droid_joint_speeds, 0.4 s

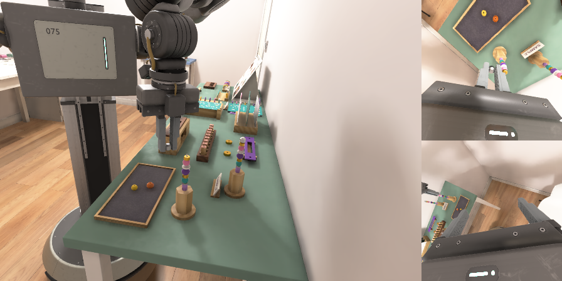R joints 7 115 28 142 -52 13 -17, 415 -338 340, 63 29 -72, 14 -95 -27, 110. L joints 118 13 -121 78 -72 32 158, 602 171 182, 0 0 -100, -10 100 0, 14. Torso joints 672. Base. Camera 1043 57 407, -82 39 -42, 39 91 9

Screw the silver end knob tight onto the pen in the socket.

[0.00, -0.01, 0.00, 0.01, 0.00, -0.01, 0.00, 0.00, 0.00, 0.08, -0.07, -0.06, 0.00, 0.01, -0.15, 1.00, 0.003, 0.000, 0.000, 0.000]
